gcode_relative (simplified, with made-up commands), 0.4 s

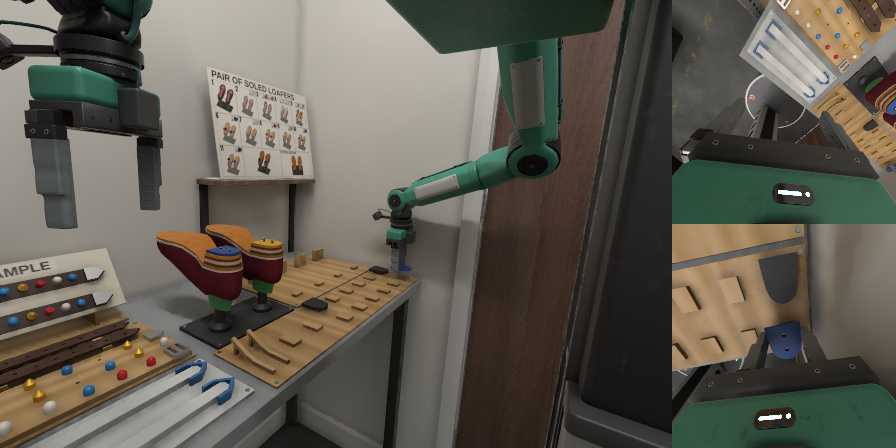R 356 -615 51, 1 -8 -100, 2 -100 8, 48. L 340 192 301, 0 0 -100, 50 -86 0, 110. Base. Camera -37 343 353, 55 -82 -18, -83 -56 5

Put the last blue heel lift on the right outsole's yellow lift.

T1 G91 G1 X25.4 Y72.0 Z42.7 A0.0 B0.0 C0.0 S37.6
